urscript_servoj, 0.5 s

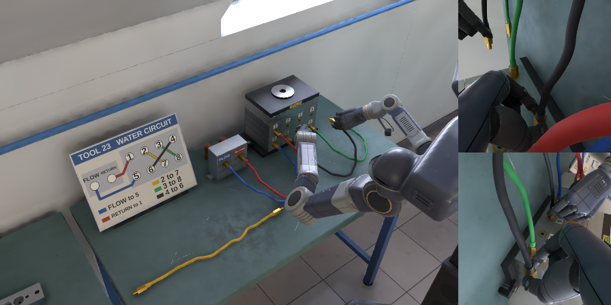R joints 26 26 -14 79 52 -67 -128, 622 -226 85, 82 -7 -58, 0 99 -12, 3, tips 15 34 124, 16 61 126, 7 45 63, -10 43 56, -22 42 51. L joints 12 48 -64 61 40 -31 -69, 665 -27 56, 79 9 -61, -2 99 12, 3, tips 17 -34 124, 17 -60 126, 7 -45 63, -10 -44 55, -22 -42 50. Torso joints 657. Base. Camera -316 967 1220, 61 -43 -67, -57 -82 0
servoj([0.4614, 0.4541, -0.2529, 1.3762, 0.9143, -1.1757, -2.2346]) # right
rq_move(246) # right
set_thumb([0.015, 0.034, 0.124]) # right
set_index([0.016, 0.061, 0.126]) # right
set_middle([0.007, 0.045, 0.063]) # right
set_ring([-0.010, 0.043, 0.056]) # right
set_little([-0.022, 0.042, 0.051]) # right
servoj([0.2019, 0.8292, -1.1178, 1.0642, 0.6964, -0.5483, -1.2052]) # left
rq_move(246) # left
set_thumb([0.017, -0.034, 0.124]) # left
set_index([0.017, -0.060, 0.126]) # left
set_middle([0.007, -0.045, 0.063]) # left
set_ring([-0.010, -0.044, 0.055]) # left
set_little([-0.022, -0.042, 0.050]) # left
set_torso([0.657])
set_base([0.000, 0.000, 0.0000])

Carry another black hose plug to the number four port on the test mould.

servoj([0.4591, 0.4590, -0.2535, 1.3687, 0.9143, -1.1734, -2.2338]) # right
rq_move(255) # right
set_thumb([0.016, 0.051, 0.118]) # right
set_index([0.018, 0.044, 0.120]) # right
servoj([0.1942, 0.8683, -1.1388, 1.0108, 0.7620, -0.5199, -1.2335]) # left
rq_move(255) # left
set_thumb([0.020, -0.072, 0.105]) # left
set_index([0.024, -0.023, 0.104]) # left
set_base([0.000, 0.000, 0.0001])
